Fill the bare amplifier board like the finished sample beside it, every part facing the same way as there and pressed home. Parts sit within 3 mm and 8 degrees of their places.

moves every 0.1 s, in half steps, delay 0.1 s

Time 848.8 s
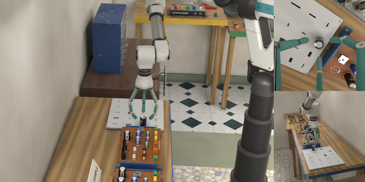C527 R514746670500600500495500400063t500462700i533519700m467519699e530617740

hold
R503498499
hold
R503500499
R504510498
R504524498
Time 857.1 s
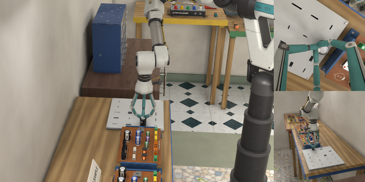C527 R514751672501600506495506400006t500493693i508493691m492494692e528623738

R506498517477500501500
R506498517
R506498494497500501500
R502498464513500501500
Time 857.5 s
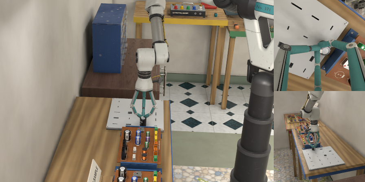C527 R514751673500600496495496400000t500499692i508497692m492498693e530616741

R502498453519500499500
R503496454514500499500
R504498477498500499500
R504498505483498502500
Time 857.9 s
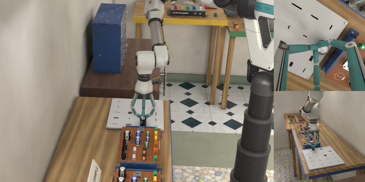C527 R514751672501600506495506400006t500493693i508493691m492493692e528623738

R506498517477498501500
R506496517
R505498496498500499500
R504498465514500499500
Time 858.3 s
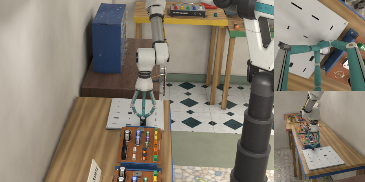C527 R514751673500600496496496400000t500499692i508497691m492498693e530616741

R502496453519500499500
R503496454
R504496477498500499500
R506498506484500500500
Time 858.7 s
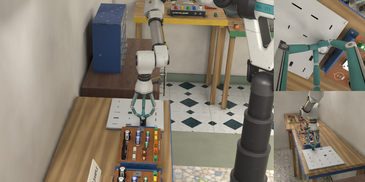C527 R514751671501600505495505400006t500493693i508493691m492493692e528622738

R505498519478500502500
R506496517483500502500
R505496496497500501500
R504498465513500498500
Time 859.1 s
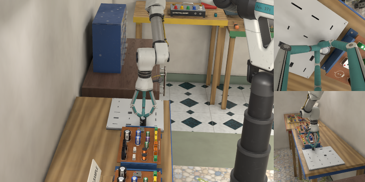C527 R514750673500600496495496400000t500499692i508497691m492498693e530616741

R502498453520500497500
R503496454
R503496463507498499500
hold
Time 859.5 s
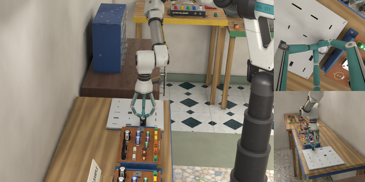C527 R514750671501600506494506400006t500493694i508493691m492493692e528622738

hold
hold
hold
hold
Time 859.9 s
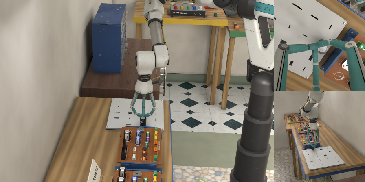C527 R514750671501600507495507400008t500492694i508492690m492491691e528624738

R504500472496500500500
hold
R503502474
hold
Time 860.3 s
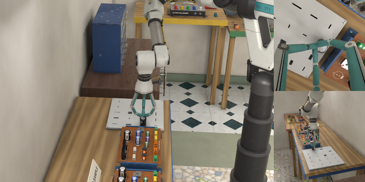C527 R514749671500600507495507400009t500491695i507491690m492491691e528624738

R504504493488498500500
R506504522477498501500
R507504532474500501500
R506504526482500499500
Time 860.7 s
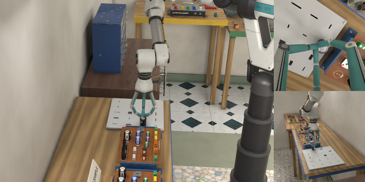C527 R514750672500600500495500400003t500495694i507495690m493495691e529620739

hold
hold
hold
R503498502
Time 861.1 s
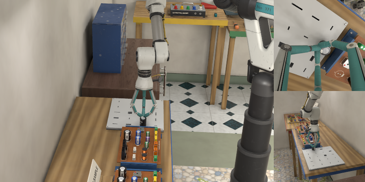C527 R514750674500600494495494400000t500499692i507497691m492498692e531614742

hold
hold
hold
hold
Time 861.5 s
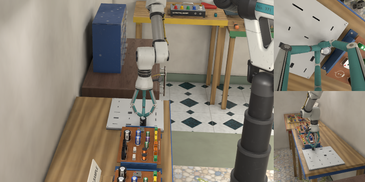C527 R514750674501600494495494400000t500499692i507497691m492498692e531614742

R503498502499500502500
hold
hold
hold
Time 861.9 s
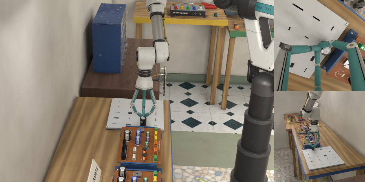C527 R514750674500600494495494400000t500499692i507497691m492498692e531613742

hold
hold
hold
hold
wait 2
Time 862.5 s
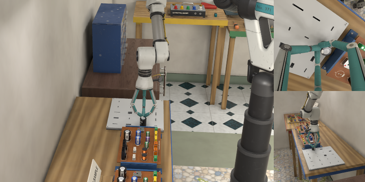C527 R514750674500600494495494400000t500499692i507497691m492498692e531613742

hold
hold
hold
R503488495507500499500
R501478489512500500500
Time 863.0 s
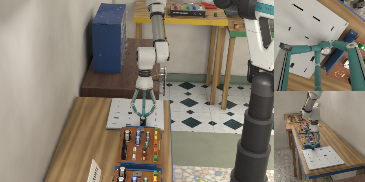C527 R514750674500600494495494400000t500499692i507497691m492498692e531613742

R501476478512500500500
R502480471
R504488477
R502492488
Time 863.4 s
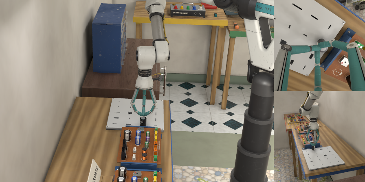C527 R514747671500600500495500400000t500499692i507497691m492498692e530616741

hold
hold
hold
Rt500476507i517517507m481517507
R503498499i519518507
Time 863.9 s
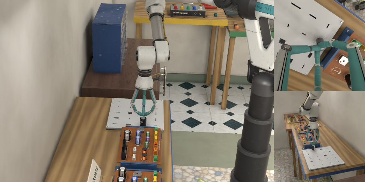C527 R514746670500600500495500400000t500499692i508498691m492498692e530617740

Rt500476506i519517507m480517506
Rt500481502i514509503m487508502
hold
Rt500491500
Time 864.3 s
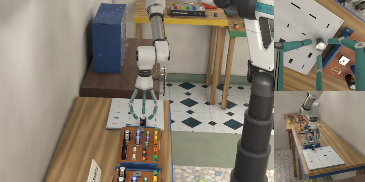C527 R514746670500600500495500400056t500467700i530517699m469517700e530617740

Rm499501500
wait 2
R504498498
R503500495
R503516495
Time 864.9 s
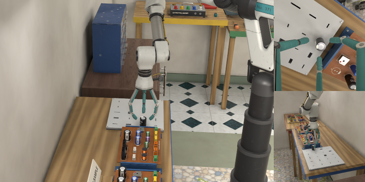C527 R514747670500600500495500400063t500462699i532519699m467519700e530617740

R502534497
R503544499
R503542499
R503528502
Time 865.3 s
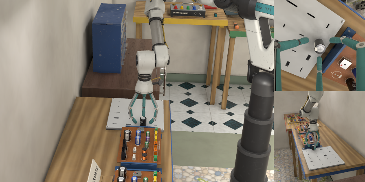C527 R514752670500600500495500400063t500462699i532519699m467519700e529621739

hold
hold
hold
hold
Rt500514501i487492501m515492501
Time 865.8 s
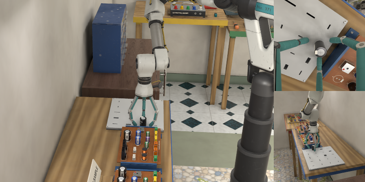C527 R514755670500600500495500400063t500462699i532519699m467519700e529624739

Rt500523496i478487494m523487494
Rt500526493i478487494m522487494
Rt500525492i478488492m522487492
Rt500525490i478488491m522488491
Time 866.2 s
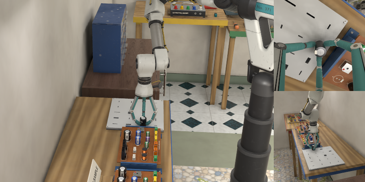C527 R514755670500600500495500400025t500483696i517510697m483509697e529624739

Rt500524490i479488491
R502496497i479487491
Rt500522491
Rm522486490
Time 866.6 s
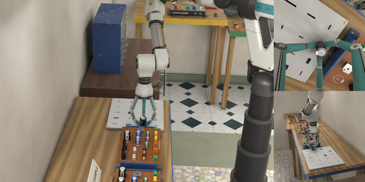C527 R514755670500600500495500400023t500486695i516511697m483511698e529624739

hold
hold
R503494506495500502500
R502492517492502502500
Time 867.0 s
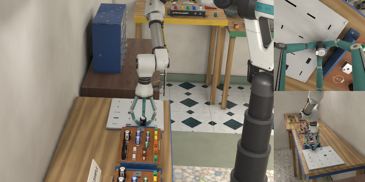C527 R514755670500600500495500400023t500486695i516511697m483510698e529624739

R503492527490502501500
R504492530492500502500
R503492527
Rt500516493i478481490
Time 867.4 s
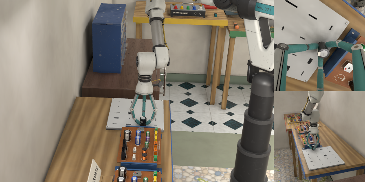C527 R514755672499600494495494400023t500492693i517516698m483514698e530619740

Rt500513494
Ri477479489m523484490
Rt500512495m524488490
R502494508m514505497
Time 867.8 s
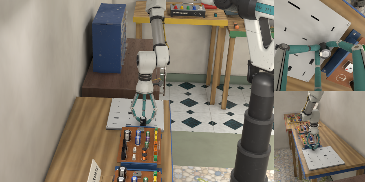C527 R514755674499600494495494400010t500498691i517515698m491499693e530617741

Rt500513493i484492493m513497495
Ri487495494
Rt500511494
hold
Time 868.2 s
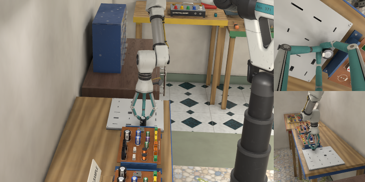C527 R514754675499600494495494400000t500503689i508503693m492502693e531616741

hold
hold
hold
hold
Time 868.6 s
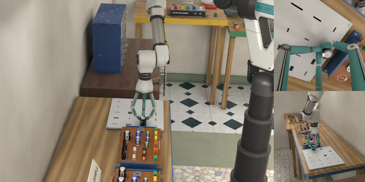C527 R514754675499600494495494400000t500503689i508503693m492502693e531616741

R504498498501500498500
hold
hold
hold
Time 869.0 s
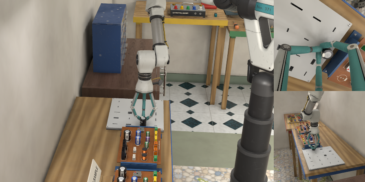C527 R514754675500600494495494400000t500503688i508503693m492502693e530617741

hold
hold
hold
hold
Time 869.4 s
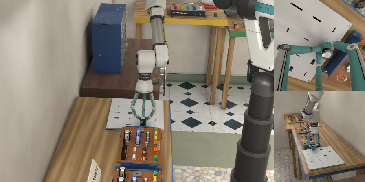C527 R514754675500600494495494400000t500503688i508503693m492502693e530617741

hold
hold
hold
hold
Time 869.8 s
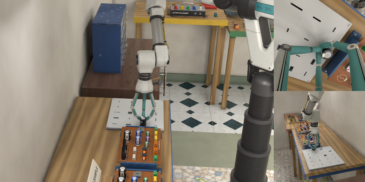C527 R514754675500600494495494400000t500503688i508503693m492502693e530617741

hold
hold
hold
hold
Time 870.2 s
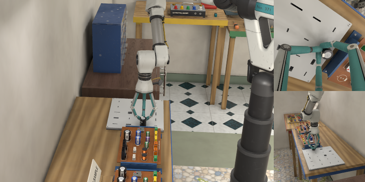C527 R514754675500600494495494400000t500503688i508503693m492502693e530617741

hold
hold
hold
hold
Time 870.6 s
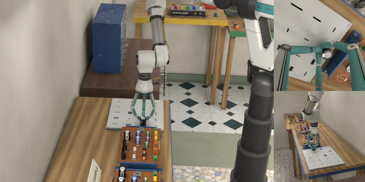C527 R514754675500600494495494400000t500503688i508503693m492502693e530617741

hold
hold
hold
hold
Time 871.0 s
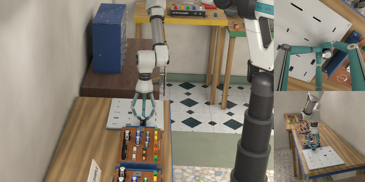C527 R514754675500600494495494400000t500503688i508503693m492502693e530617741

hold
hold
hold
hold
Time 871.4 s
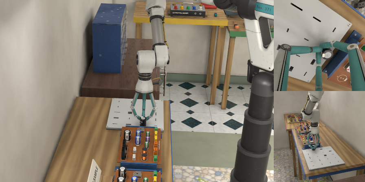C527 R514754675500600494495494400000t500503688i508503693m492502693e530617741

hold
hold
hold
hold
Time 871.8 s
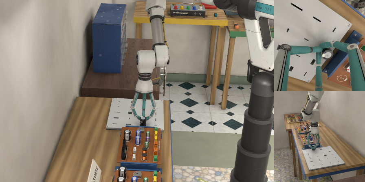C527 R514754675500600494495494400000t500503688i508503693m492502693e530617741

hold
hold
hold
hold
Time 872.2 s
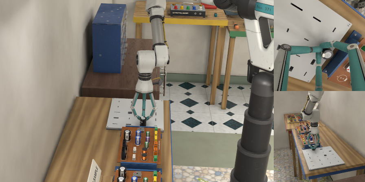C527 R514754675500600494495494400001t500503688i508503693m492502693e530617741

hold
hold
hold
R503492506
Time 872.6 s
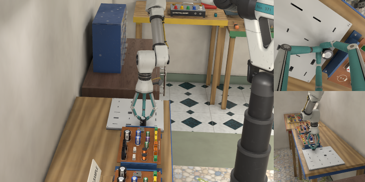C527 R514754675500600494495494400001t500503688i508503693m492502693e530617741

R505488512
R504488514
hold
hold
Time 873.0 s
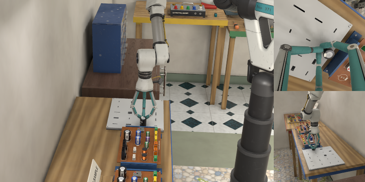C527 R514753676500600494495494400002t500505687i508503693m492502693e531615742

hold
R503498499
hold
Rt500491505i502504505m498505505
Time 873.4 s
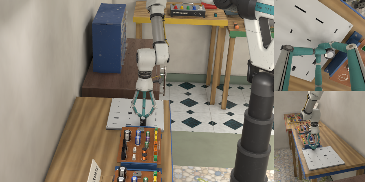C527 R514753677500600494495494400001t500512683i504500692m496499692e531614742

Rt500479510i521515507m480515507
Rt500476511i521515507m480515507
Rt500475509i518512503m482512503
Rt500474507i512507501m487508501
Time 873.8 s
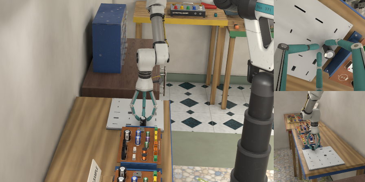C527 R514753676500600494495494400029t500490694i523513699m478513699e531614742

Rt500477504
Rt500483502i505503500
hold
Rt500498500
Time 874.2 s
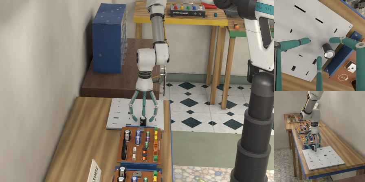C527 R514753676500600494495494400062t500463700i532519699m468518700e531614742

hold
hold
R503496486506500501500
R502494471511498501500
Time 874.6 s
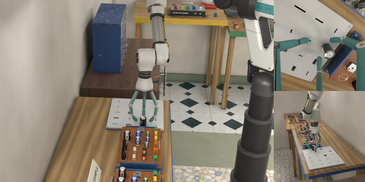C527 R514753677500600495495495400063t500462699i533519699m468519699e531614742

R500492459
R499492461507500499500
R501494470
hold
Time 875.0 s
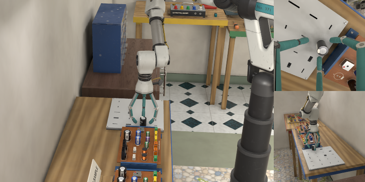C527 R514752671500600499495499400063t500462699i533519699m468519699e530620740

hold
hold
hold
Rt500515501i487492501m513492501
Ri484491500m516491499
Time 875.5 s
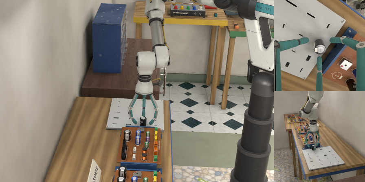C527 R514752670500600500495500400063t500462699i533519699m468519699e529622739

Rt500516500i484491499m517490499
Rt500511499i483490497m517490497
Ri483490497m516491497
Rt500505499i482490496m518491496
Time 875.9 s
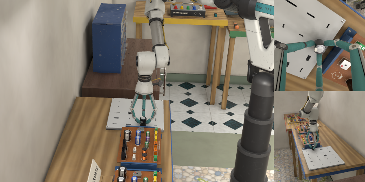C527 R514752669500600500495500400026t500481700i517510700m483509700e529622739

R503498502t500509498
Rt500513497i483492494m518493495
Rt500516496
Rt500519495
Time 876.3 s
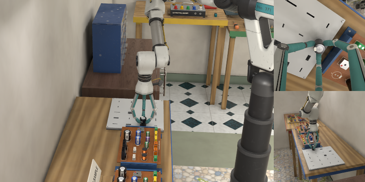C527 R514752669500600500495500400024t500481700i516509701m484507701e529622739

Rt500520494
hold
hold
R503498506496500500500
